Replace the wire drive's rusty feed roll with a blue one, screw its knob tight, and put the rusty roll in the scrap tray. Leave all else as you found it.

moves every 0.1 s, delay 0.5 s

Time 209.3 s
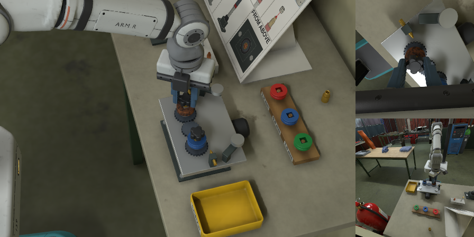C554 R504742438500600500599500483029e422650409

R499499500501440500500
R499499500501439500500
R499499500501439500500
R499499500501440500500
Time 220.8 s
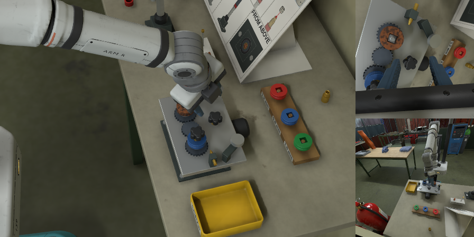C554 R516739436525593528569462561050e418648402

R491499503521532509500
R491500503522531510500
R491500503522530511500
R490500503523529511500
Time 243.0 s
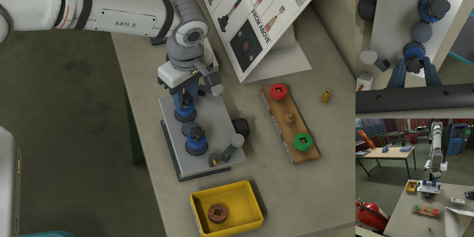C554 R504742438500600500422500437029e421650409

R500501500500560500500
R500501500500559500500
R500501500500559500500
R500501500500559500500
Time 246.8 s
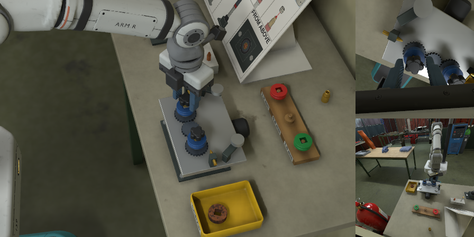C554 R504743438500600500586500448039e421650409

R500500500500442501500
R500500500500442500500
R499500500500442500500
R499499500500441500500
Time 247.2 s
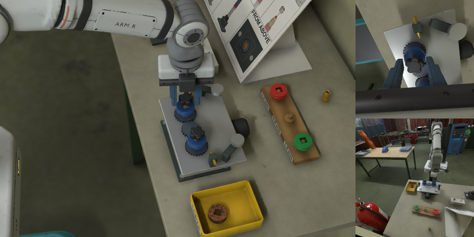C554 R504742438501600500599499516039e421650409

R500499500500441500500
R501500500501442500500
R500500500500442500500
R500500501500442500500
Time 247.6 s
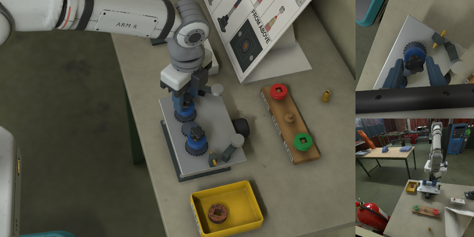C554 R504743438500600500557500582039e422650409

R500500501500441500500
R500499500500442500500
R500500500500442500500
R500499500500442500500
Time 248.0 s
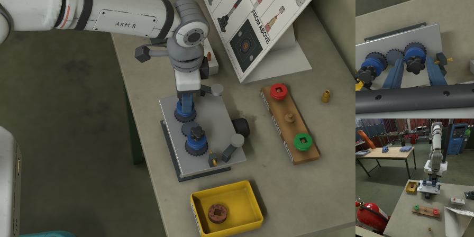C554 R504742438500600500479500598039e421650409

R500500500500441500500
R500500500500441500500
R499500500500442500500
R500499500500442500500
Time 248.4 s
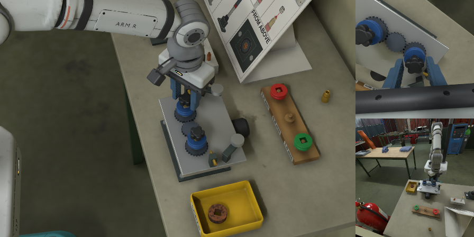C554 R504742438500600500410500544039e422650409

R500499500500442500500
R500500500500441500500
R500500500501441500500
R500500500501454500500
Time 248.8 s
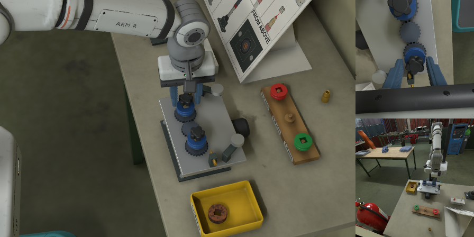C554 R504742438500600500406500465039e422650409

R500499500500476500500
hold
R500500500500499500500
R500500500500500500481
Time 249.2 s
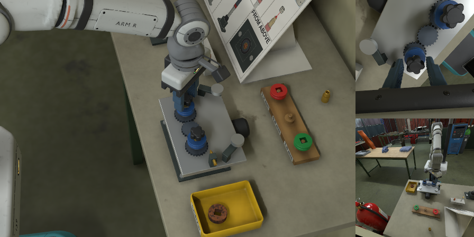C554 R504742438500600500460500408039e422650409

hold
hold
hold
hold
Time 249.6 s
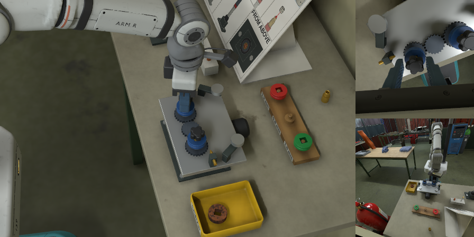C554 R504742439500600500491500400039e422650409

hold
R500500500500512500500
R500500500500535500500
R500500500500553500500
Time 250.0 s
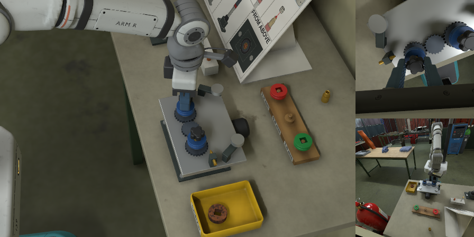C554 R504742439500600500491500400030e422650409

R500500499500559500500
R500500499500560500500
R500500499500560500500
R500500499500560500500
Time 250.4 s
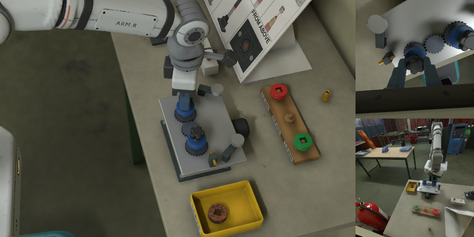C554 R504742439500600500486500401029e422650409

R500500499499560500500
R500500499499561500500
R500500499500561500500
R500500499500560500500
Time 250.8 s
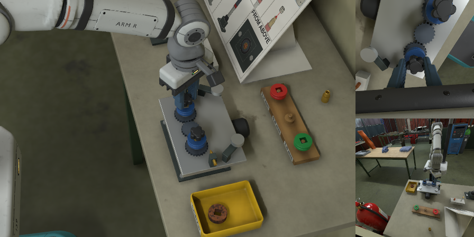C554 R505742438500600500421500438029e422650409

R499500499499560500500
R499500499499560500500
R499500499500561500500
R499500500500561500500
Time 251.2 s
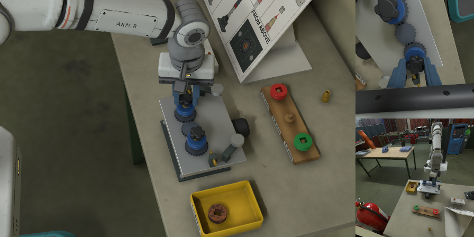C554 R505742438500600500401500517029e422650409

R499500500499560500500
R499500500500560501500
R499500500500560501500
R499500500500561500500
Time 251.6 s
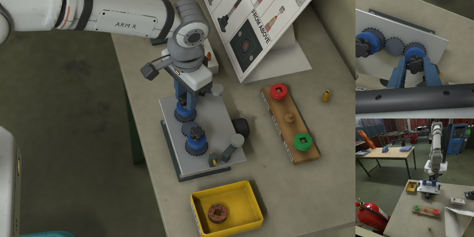C554 R504742438500600500446500584029e421650409

R499500500500560500500
R499500500500560501500
R499500500500560501500
R500500500500561500500
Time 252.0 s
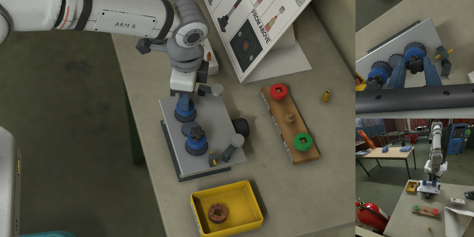C554 R504742438500600500526500597029e421650409

R500500500500561501500
R500500500500561501500
R500500500500560500500
R500500500500548500510
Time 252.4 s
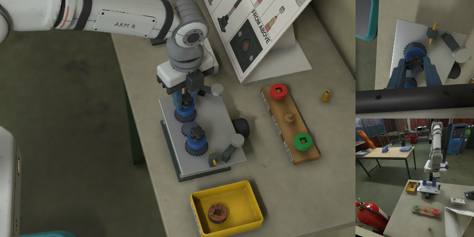C554 R504742438500600500589499546029e421650409

R500500500500526501500
hold
hold
hold
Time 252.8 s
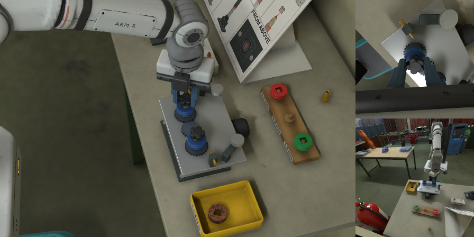C554 R504742438500600500593500464029e421650409

hold
hold
hold
R500499500500478499500
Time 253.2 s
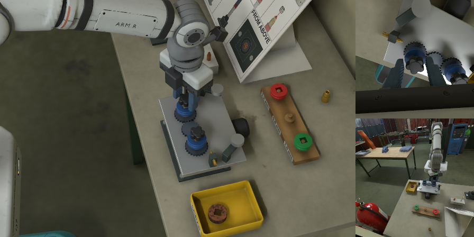C554 R504743438500600500569500428039e422650409

R500499500500457499500
R499500500500445500500
R500500500500444501500
R500500500500444500500
R500500500500444500500
R499500500500444500500
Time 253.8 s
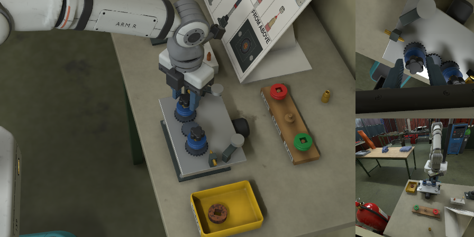C554 R504742438500600500582500442039e422650409

R500500500500444500500
R500500500500444500500
R500499500500444500500
R500500500500444501500
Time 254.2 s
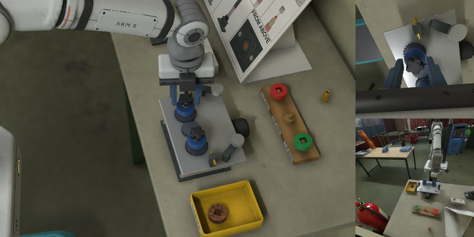C554 R504742439500600500599500515039e422650409

R500500500500444501500
R500500499500444500500
R500499500501444500500
R500499500500444500500
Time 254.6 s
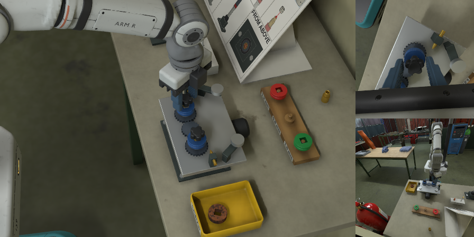C554 R504742439501600500552500586039e421650409

R500500500500444500500
R500500500500444500500
R500500500500444500500
R500500500500444500500
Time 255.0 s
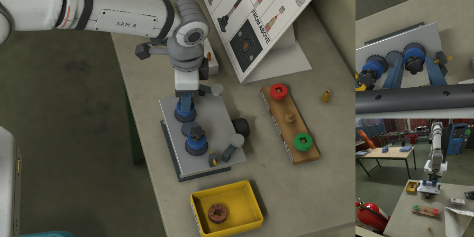C554 R504742438500600500486500599039e422650409

R500500500500444500500
R500499500500444500500
R500499500500444500500
R500500500500444500500
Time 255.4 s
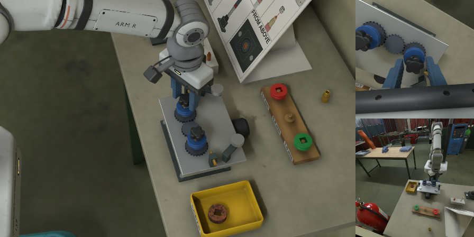C554 R504742438500600500421500561039e422650409

R500500500500444500500
R500500500500444500500
R500500500501447500500
R500500500501465500500
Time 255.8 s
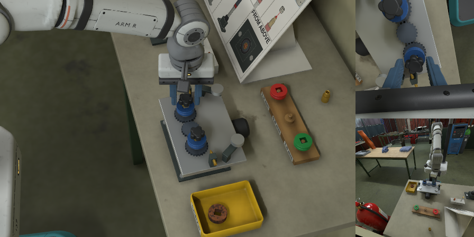C554 R504742439500600500401500488039e422650409

hold
hold
R500499500500500500481
hold
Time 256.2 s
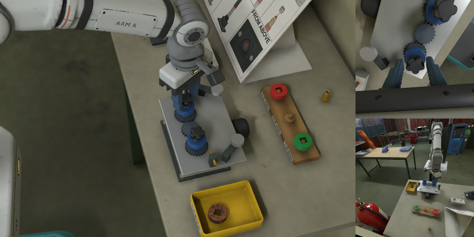C554 R504742439500600500437500422039e422650409

hold
hold
hold
hold
R500500500500504500500
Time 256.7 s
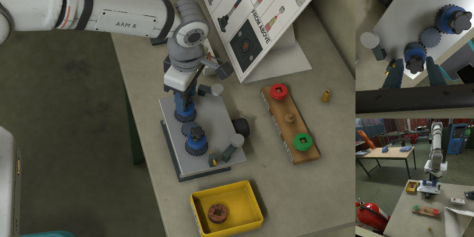C554 R504742439500600500455500411039e422650409

R500500500500523500500
R500500500500543500500
R500500500499556500500
R500500499499558500500
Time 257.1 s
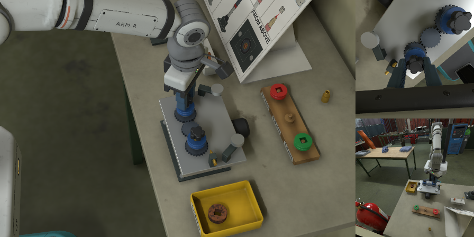C554 R504742439500600500455500411029e422650409

R500500499500559500500
R500500499500559500500
R500500499500559500500
R500500499500558500500
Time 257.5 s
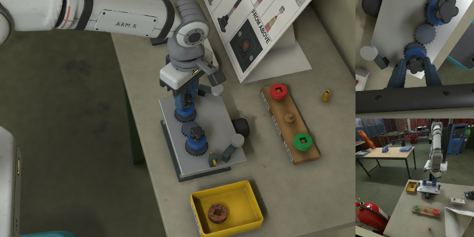C554 R505742439500600500425500434029e422650409

R499500499500559500500
R499500499500559500500
R499500499500559501500
R499500500500558501500
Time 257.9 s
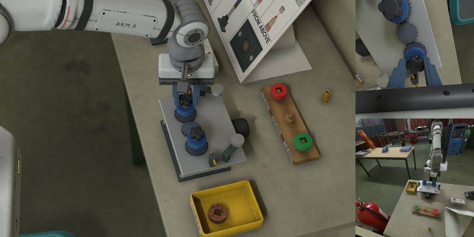C554 R505742438500600500402500520029e422650409

R499500500500559500500
R499500500500559500500
R499500500500559500500
R499500500500559500500
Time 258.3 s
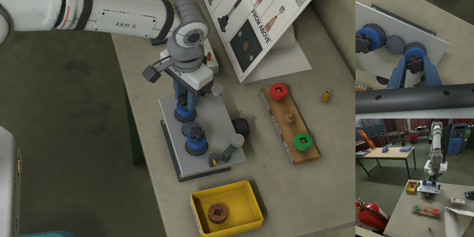C554 R504742438501600500438500579029e421650409

R499500500500559500500
R499500500500559500500
R499500500500558500500
R499500500500558500500
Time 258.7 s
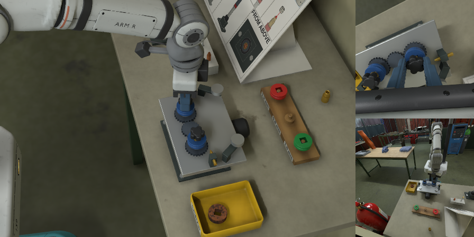C554 R504742438501600500525500597029e421650409

R499500500500559500500
R499500500500559500500
R500500500500559500500
R500500500500559500500
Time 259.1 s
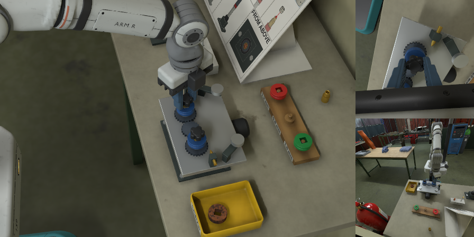C554 R504742438501600500582500557029e421650409

R500500500500559500500
R500500500500555500510
R500500500500536500509
R500500500500515500500
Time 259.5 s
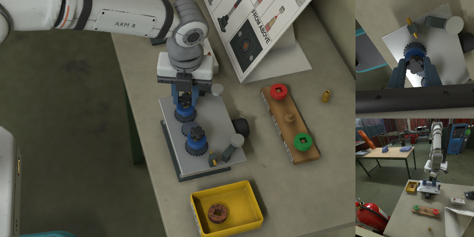C554 R504743438500600500598500480029e421650409

hold
hold
hold
hold
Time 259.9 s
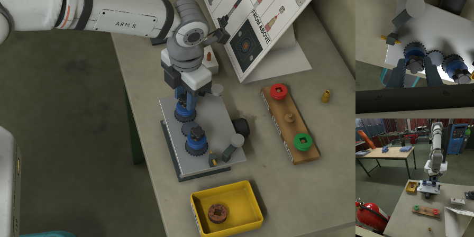C554 R504743438500600500556500417036e422650409

hold
R500500500500477500500
R500500500500454500500
R500500500500441500500
R499500500500440500500
R499500500500440500500
R500499500500440500500
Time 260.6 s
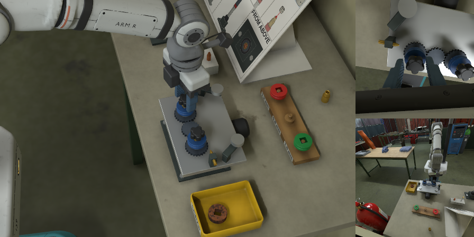C554 R504743439500600500559500420038e422650409

R500499499500440500500
R500500499500440500500
R500500500500440501500
R500500500500440501500
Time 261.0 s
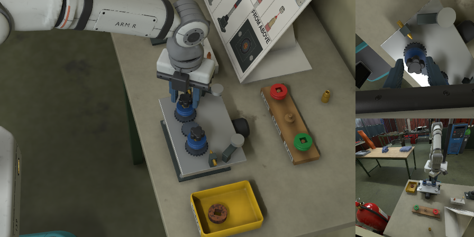C554 R504743439500600500598500479038e422650409

R500500500500439500500
R500500499501439500500
R500500500500440500500
R500500500500440500500
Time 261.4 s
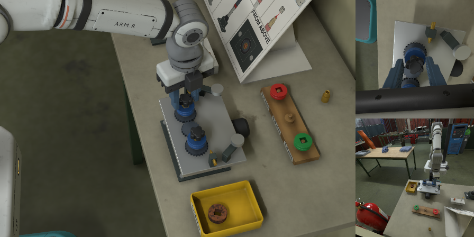C554 R504743438501600500582499558038e421650409

R500500500500440500500
R500499500500440500500
R500500500500440500500
R500500500500440500500
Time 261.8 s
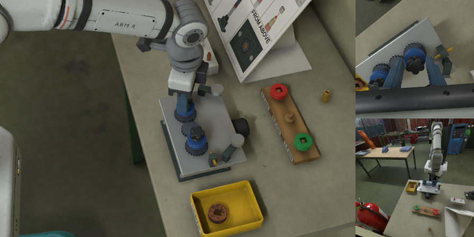C554 R504743438500600500512500599038e421650409

R499500499500440500500
R500500499500440500500
R500500500500440500500
R500499500500440500500
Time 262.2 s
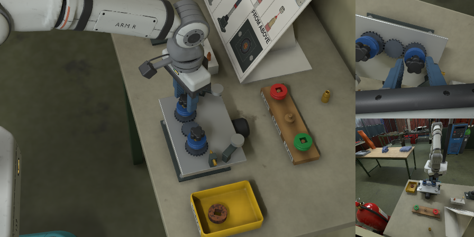C554 R504743438500600500435500576038e422650409

R500499500500439500500
R500499500500439500500
R500500500500440500500
R500500500500440500500
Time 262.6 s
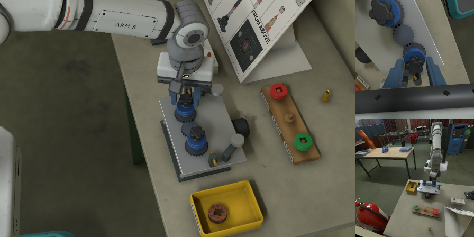C554 R504743438500600500400500493038e422650409

R500500500501440500500
R500500500501444500500
R500500500500463500500
R500500500500484500500
